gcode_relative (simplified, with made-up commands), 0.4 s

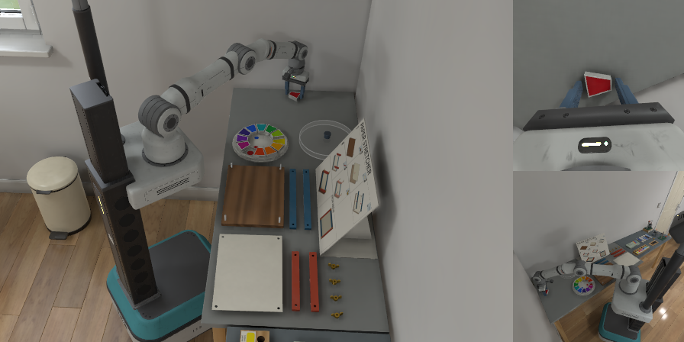R 790 188 23, 1 1 -100, -50 87 0, 62. Base. Camera -451 -1340 1414, 41 60 -69, 83 -55 1

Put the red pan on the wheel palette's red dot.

G91 G1 X-0.5 Y0.7 Z-0.4 A0.0 B0.0 C0.0 S40.7
